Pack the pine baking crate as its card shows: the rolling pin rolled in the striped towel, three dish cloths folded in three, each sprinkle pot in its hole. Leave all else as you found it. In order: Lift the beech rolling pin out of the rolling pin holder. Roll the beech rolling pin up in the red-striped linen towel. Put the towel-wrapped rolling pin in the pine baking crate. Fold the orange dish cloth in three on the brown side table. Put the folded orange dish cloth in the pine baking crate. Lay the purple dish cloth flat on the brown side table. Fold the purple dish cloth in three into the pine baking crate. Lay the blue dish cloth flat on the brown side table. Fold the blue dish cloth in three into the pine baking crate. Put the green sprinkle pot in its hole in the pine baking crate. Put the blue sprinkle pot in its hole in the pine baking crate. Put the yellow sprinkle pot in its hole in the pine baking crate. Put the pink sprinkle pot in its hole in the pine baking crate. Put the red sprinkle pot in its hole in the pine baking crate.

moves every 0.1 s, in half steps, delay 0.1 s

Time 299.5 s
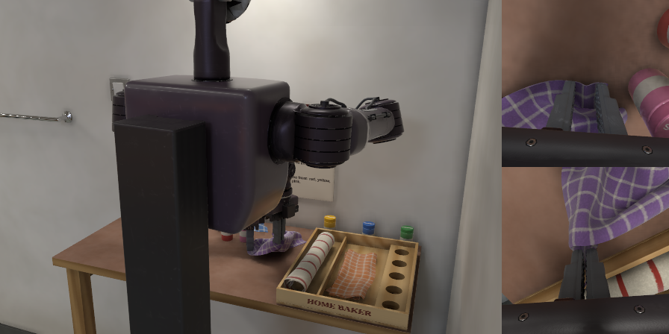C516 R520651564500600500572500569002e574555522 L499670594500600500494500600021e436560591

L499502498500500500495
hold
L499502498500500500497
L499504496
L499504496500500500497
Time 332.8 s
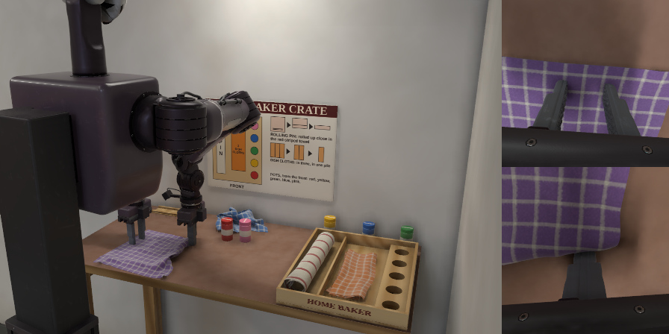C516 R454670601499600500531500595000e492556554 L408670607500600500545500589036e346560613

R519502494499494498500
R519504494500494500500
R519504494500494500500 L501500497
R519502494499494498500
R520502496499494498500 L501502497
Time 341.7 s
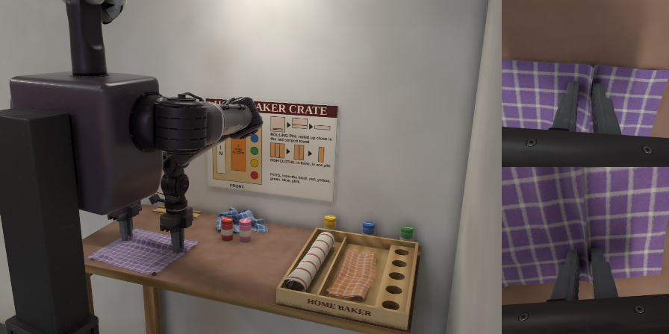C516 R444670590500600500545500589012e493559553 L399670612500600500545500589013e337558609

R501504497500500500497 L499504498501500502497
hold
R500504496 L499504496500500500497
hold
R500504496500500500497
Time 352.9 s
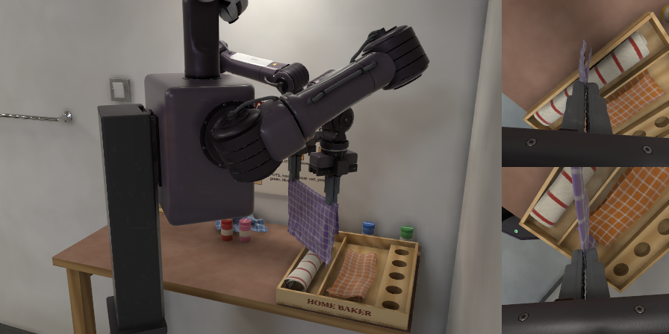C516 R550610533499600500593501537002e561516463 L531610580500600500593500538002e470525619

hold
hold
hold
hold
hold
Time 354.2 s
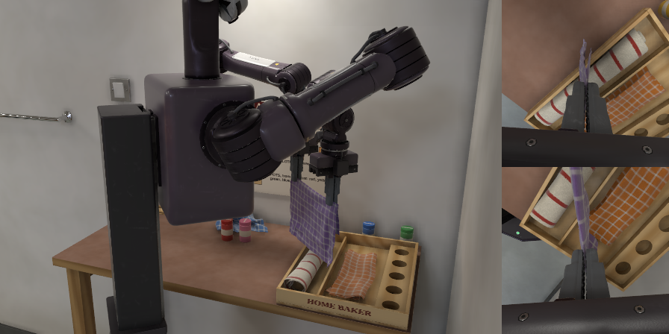C516 R550610532499600500594501533002e562516462 L533610580500600499594501534002e473524618

R501500487500522500500 L536500498501522497500
R501500487499522498500 L538500498499522498500
R500500489499520498500 L538498498500522500500
R501500491500522500500 L537498496502522499500
R503500490500522500500 L539500495502520499500
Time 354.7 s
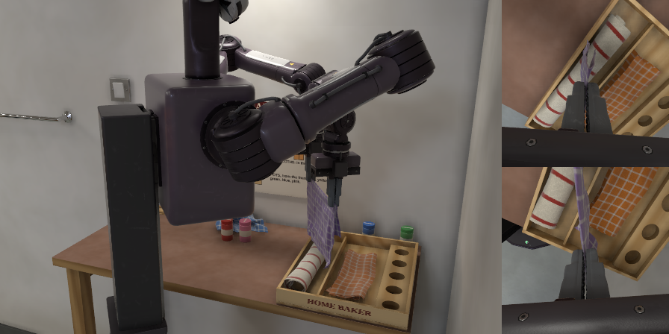C516 R551610530500600500599500515002e563518460 L544610580500600500599500514002e481522615

R503500492502522499500e497490497 L540500493500520500500e537488481
R502500495502522499500e490480502 L538500493499522498500e537488479
R502502495500520500500 L538502493501522497500
R501506497500520500500 L538506493502522499500
R503510497500522500500 L540508493500520500500
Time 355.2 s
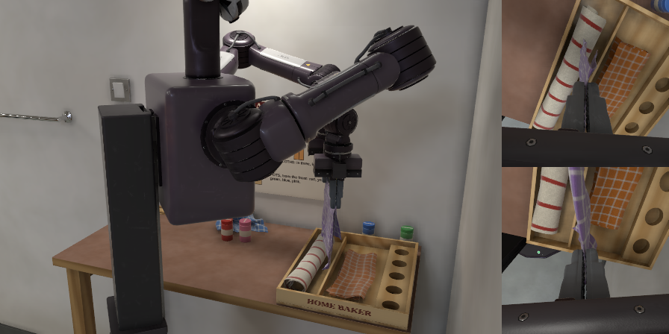C516 R552611529500600500600500494002e563516459 L555611579500600500600500493002e491519610

R505510496500522500500 L539510491500520500500
R503512497500520500500 L539512489500522500500
R500514496500520500500 L537514490499522498500
R500514496500520500500 L533512491501518497500
R501512497502516499500 L527510493502516499500
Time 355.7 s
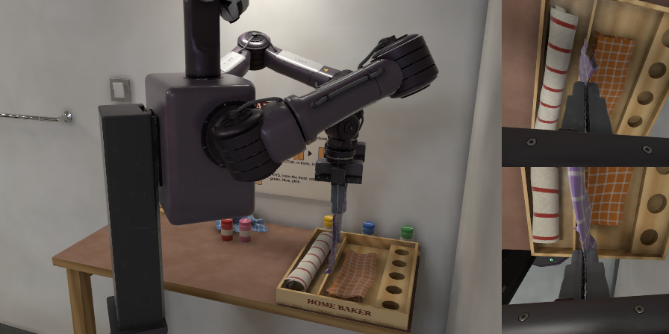C516 R553614529500600500596500473002e564520460 L567614577500600500596500473002e501520604

R501508497502510499500 L521506494500512500500
R501504497500506500500 L510504494500506500500
L502502495
hold
hold
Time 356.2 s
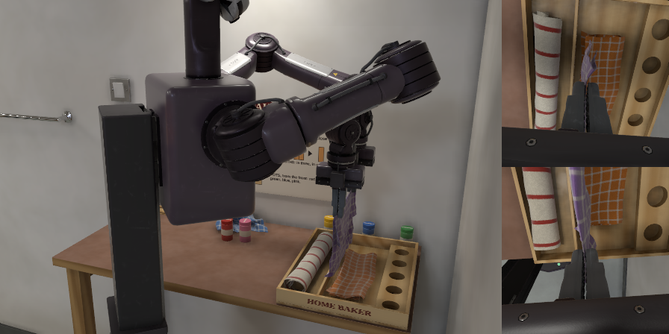C516 R554616529500600500594500465002e565522460 L572617576500600500593500464002e506520601

hold
hold
hold
hold
hold
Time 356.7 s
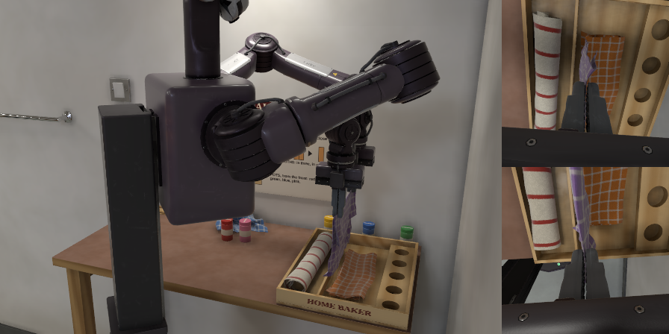C516 R554616529500600500594500465002e565522460 L572616576500600500594500465002e506520601

hold
hold
hold
hold
hold
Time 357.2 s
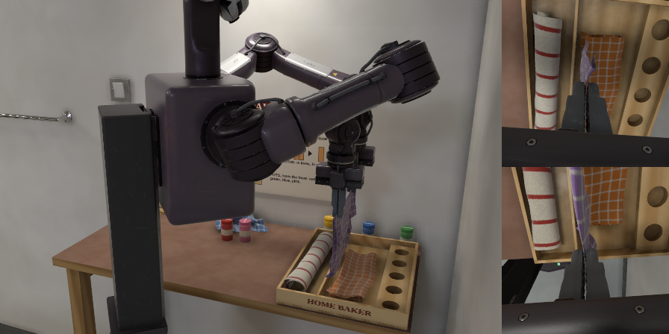C516 R554616529500600500594500465002e565522460 L572616576500600500594500465002e506520601

hold
hold
hold
R497502497 L499500498
R497506497500502500500 L497504499
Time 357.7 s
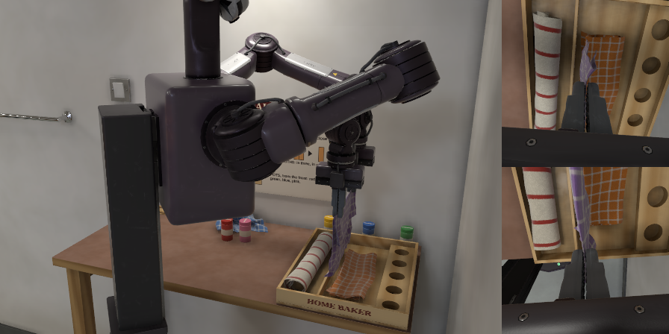C516 R554616529500600500594500465002e565522460 L572616576500600500594500465002e506520601

R497510499 L497510497
R497514499e499506509 L497514497
R497520497e499506509 L497518499500502500500
R497522497 L499522498
R499522496 L500522496
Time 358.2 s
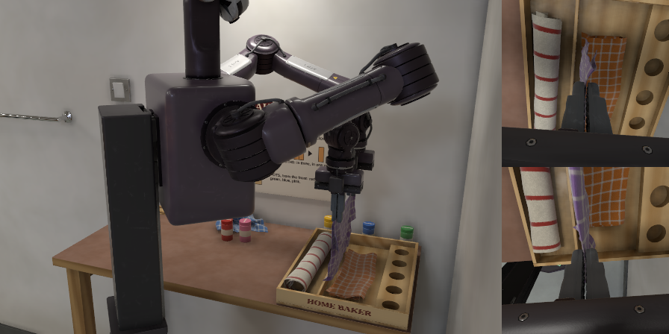C516 R553620529500600500593500464002e565523461 L571620576500600500593500464002e506522601

R502522495 L500522496
R503522497 L502522495e510524503
R505520496 L504520494e514526498
R507520495 L507518495
R510518492 L510516494
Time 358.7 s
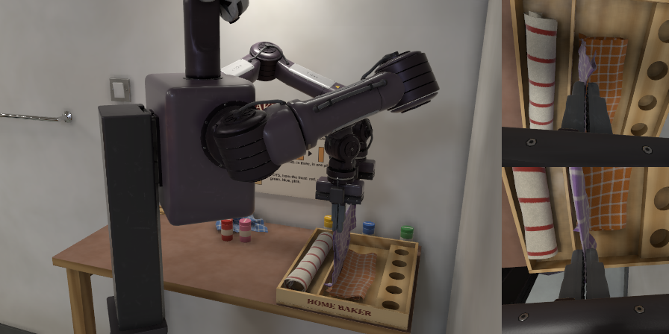C516 R554627528500600500593500464002e566526462 L572627575500600500593500464002e509527601

R512516491 L512516491
R514516492 L513516490
R516516491 L514516492499500498500
R515516490 L514516492
R516514491 L516514491
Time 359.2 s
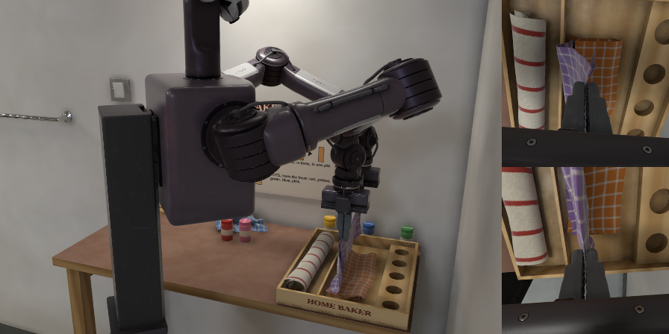C516 R558632527500600500593500464002e567529461 L576632574500600500593500464002e513530599

R516514491 L516514491
R516516491 L515514490
R516516491 L516514491
R516516491 L516516491
R514514492 L514516492
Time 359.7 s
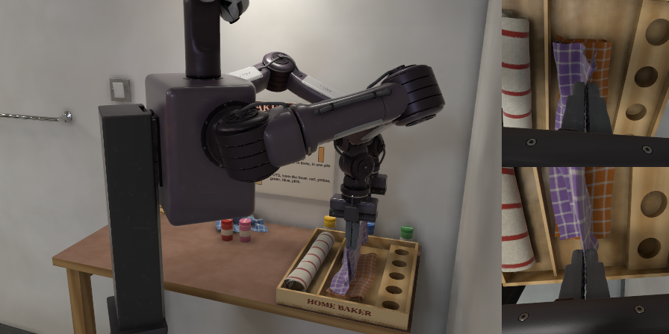C516 R563637525500600500593500464002e569532460 L581636572500600500593500464002e517534595

R514514492 L514516492
R513516490 L512514493
R513516490e501504502 L514514492
R514516492 L514516492
R515514494 L514514492
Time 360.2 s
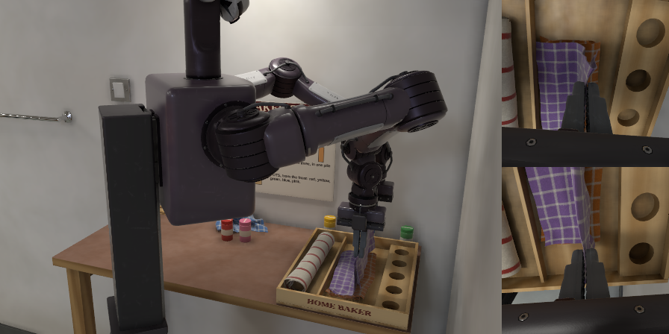C516 R568641523500600500593500464002e569534459 L586641570500600500593500464002e521538591

R514516492 L514514492
R514514492 L514514492
R514514492501500497500 L512514493
R514514492499500492500 L512514493500500494500
R512512493495500487500 L510514494497500486500
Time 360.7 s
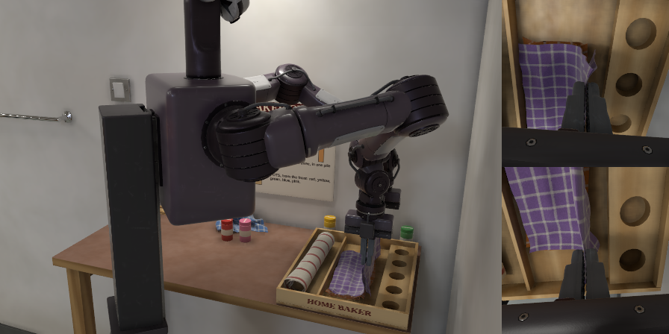C516 R572646521500600500593500464002e570536458 L590646568500600500593500464002e525542586

R501512497495500487500 L501512497495500487500
R493512503496500489500 L493512503496500489500
R486514503496500489500 L487514505496500489500
R484514504498500490500 L483514505496500491500
R480514504498502490500 L480512504496500491500
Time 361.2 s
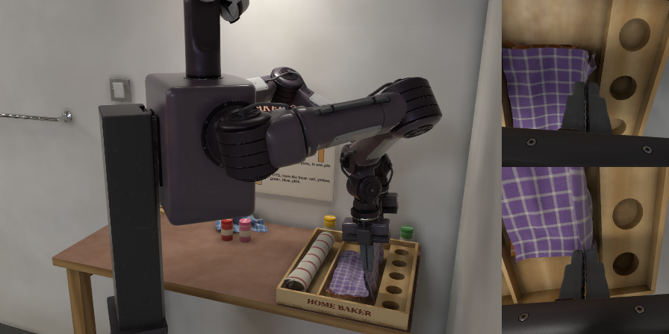C516 R573650521511599496593488465002e569538464 L591650569511599496593488464002e521544593

R478514504496500491500 L478512504496500489500
R478514504496500489500 L476512505496500489500
R479512506496500489500 L479512506496500491500
R481514506496500491500 L483514505496500491500
R484516504496500491500 L484516502496500491500
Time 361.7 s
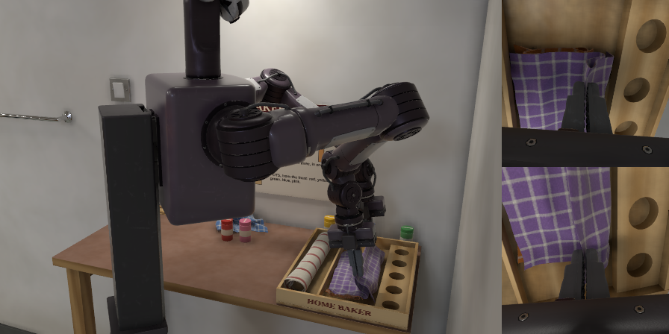C516 R567654523521598492591478465002e566541472 L585654571520598492591478465002e513546602

R486514502496500491500 L484516502498500490500
R486514502498500490500 L484514502497500488500
R484516502497500488500e488528524 L484514502496500489500e473522524
R484514502496500489500e488532524 L484514502496500491500e476526520
R484512502496500491500e486526525 L484512504496500491500
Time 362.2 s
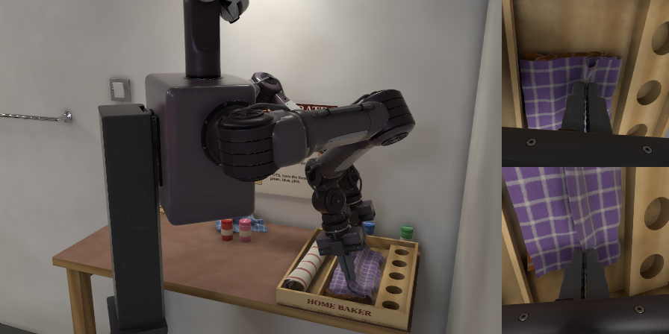C516 R563659525530595489588468466002e563546480 L581659572530595488589468466002e506549608

R484510504498500490500 L484510504496500491500
R483510505498500490500 L480510504496500491500
R480506504497500493500 L480506504499500492500e472520516
R480504504498500494500 L480502504500500494500e470518516
R484502502499500496500 L484502502498500494500e475516512
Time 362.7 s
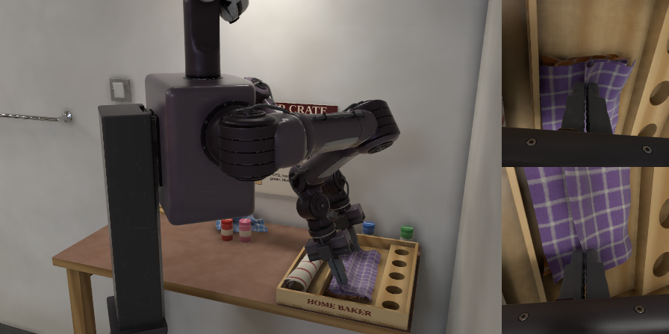C516 R559662527537592486585460467002e558551487 L577662574537592486586460467002e498554614

R487500501499500496500 L489500500
R493500499 L492500501
hold
hold
hold
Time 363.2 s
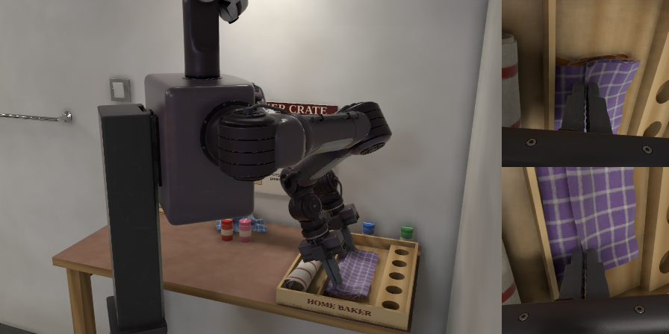C516 R556663528540590484584457467002e556553490 L574663575540591485585458468002e493555616

R497498499
hold
hold
hold
R497500499
hold
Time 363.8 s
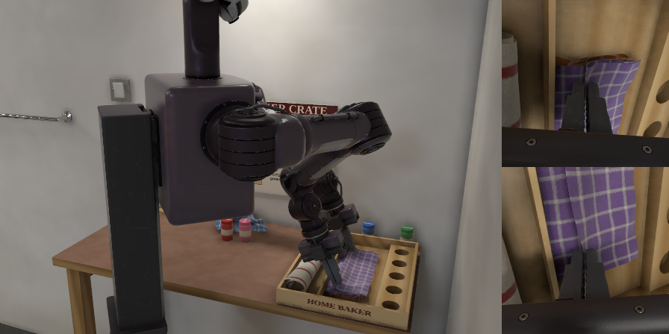C516 R556663528540590484584457467002e556553490 L574663575539591485585458468002e493555616

hold
hold
R499498496500500500522 L499498498500500500522
hold
hold
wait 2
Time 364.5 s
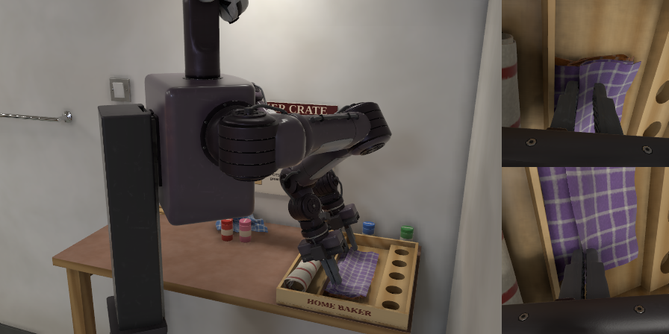C516 R556663528540591484584457467004e556553490 L574663575539591485585458468022e493555616

hold
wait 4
R499496498 L497496497
R497494497 L495494498
R495488498503500501500 L492490501
R491482499 L488482503503500501500
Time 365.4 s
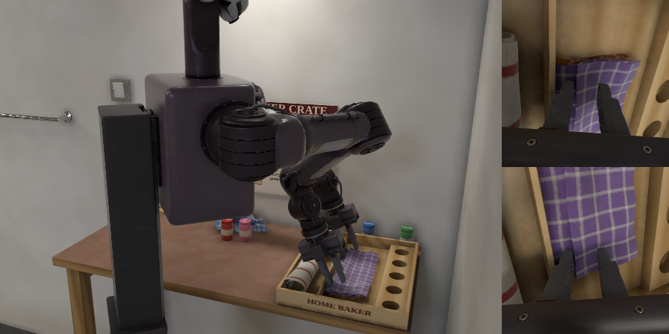C516 R556662528540590484584457467024e556553490 L574662575539591485585458468024e493555616

R487480501501498504500 L486478502503500503500
R486478502503498507500 L487478501502500506500
R489478500503500507500 L490478502503500507500
R494478500504502509500 L494478500504500509500
R495478498504500511500 L495478498503500512500
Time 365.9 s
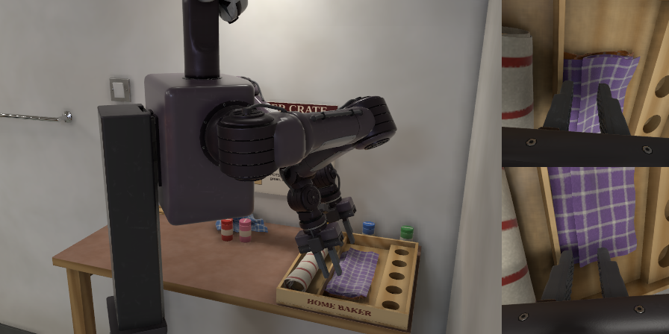C516 R553657529536593487586462467024e558549487 L571657576536592487586462467024e491552617

R497478497504500511500 L497476499504500511500
R496478495503500512500 L497476499505500513500
R495478498503500512500 L496476500505500513500
R495478498504500511500 L496476500504500511500
R495476498504500511500e512482476 L496476501504500511500
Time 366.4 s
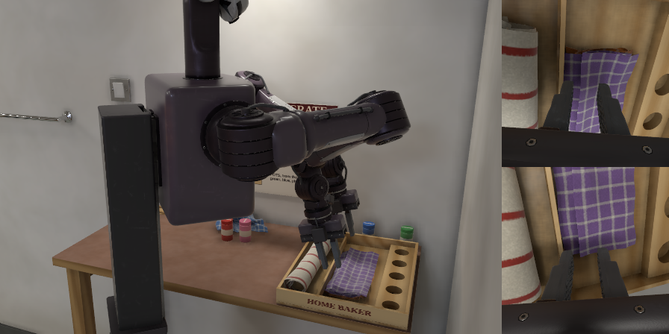C516 R552651529525596490590473466024e563545480 L570651577525596490590473466024e495548615

R496476495504500511500 L498476501504500511500
R496474495504500511500 L498474501504500511500
R496478495504500511500 L498478501504500511500
R497486497503500507500 L497486499503500507500e519488488
R497492497 L497490499501500504500e515492490
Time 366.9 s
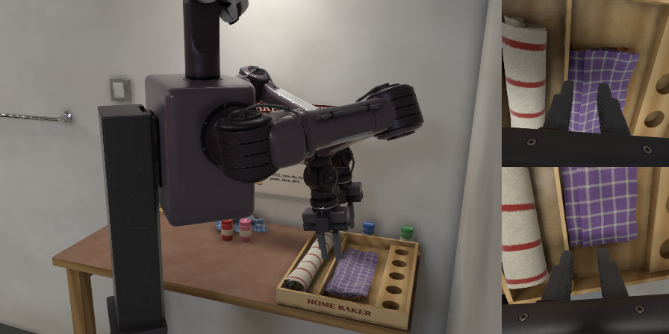C516 R551645528515599495592484465024e566541473 L570645578515599494592484465024e500544612

L497496499e509498494
Le507500495
hold
hold
hold
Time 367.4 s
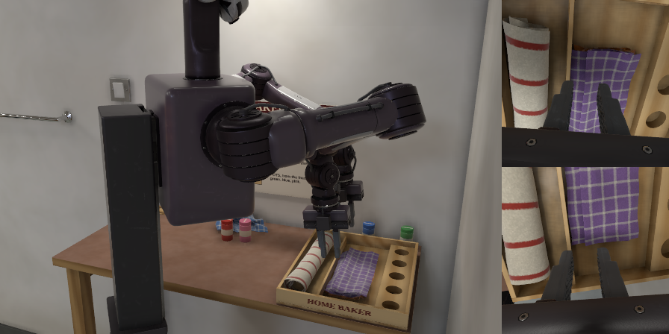C516 R551644528513599495593486465024e566541472 L570644578513599495592486465024e501542611

hold
R500500496
hold
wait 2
R503500497501500502500 L502500495
R509504496 L507504491501500502500
